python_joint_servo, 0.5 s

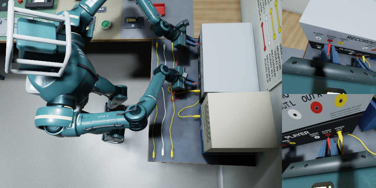R joints 90 -4 -119 73 -138 62 104, 607 57 51, 76 -1 -65, -2 -100 0, 11. L joints 109 48 -125 105 41 -46 -95, 607 237 146, 77 -1 -64, -1 -100 0, 10. Torso joints 412. Base. Camera 482 -385 1239, -11 30 -95, 99 4 -10
right.servo_j([1.563, -0.066, -2.081, 1.270, -2.405, 1.079, 1.819])
right.gripper.move(0.011)
left.servo_j([1.894, 0.831, -2.179, 1.839, 0.711, -0.809, -1.655])
left.gripper.move(0.010)
torso.move(0.412)
base.move(0.000, 0.000, 0.000)

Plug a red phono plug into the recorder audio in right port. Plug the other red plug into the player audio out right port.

right.servo_j([1.555, -0.074, -2.079, 1.229, -2.398, 1.057, 1.795])
right.gripper.move(0.000)
left.servo_j([1.887, 0.816, -2.177, 1.805, 0.725, -0.792, -1.669])
left.gripper.move(0.000)
